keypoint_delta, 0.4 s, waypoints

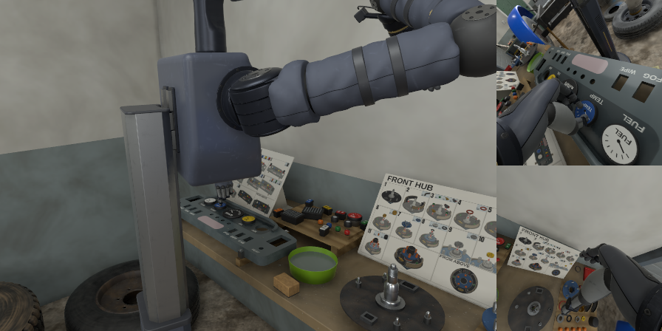R 386 53 861, 0 100 0, 91 0 41, 96, tips 15 -12 123, 21 106 124, 4 106 125, -13 107 122, -28 104 102. L -136 557 1426, 0 100 0, -23 0 97, 5, tips 16 -32 123, 16 -61 124, 6 -43 74, -10 -40 66, -22 -39 59. Base. Camera 1492, -1 27 96, 100 3 0

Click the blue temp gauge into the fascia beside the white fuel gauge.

R500502496 L499514500497500516505500480t498512501i498486502m500500500r500500500l500500500 B500500500
